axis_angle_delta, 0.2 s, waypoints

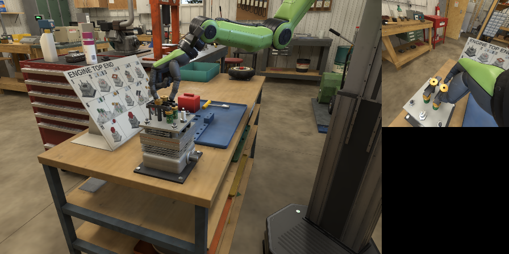R 681 -244 1036, 25 30 -92, 75 -66 -1, 18, tips 15 24 125, 15 70 126, 6 44 72, -10 40 66. Base. Camera 969 365 1240, -48 -77 -42, -85 53 -1

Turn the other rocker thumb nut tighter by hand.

position: 0.0 0.0 0.0; rotation: -0.54 0.44 0.72 6.3; thumb: 0.0 0.0 0.0; index: 0.0 0.0 0.0; middle: 0.0 0.0 0.2; ring: 0.0 0.0 0.0
base: 0.0 0.0 -0.1
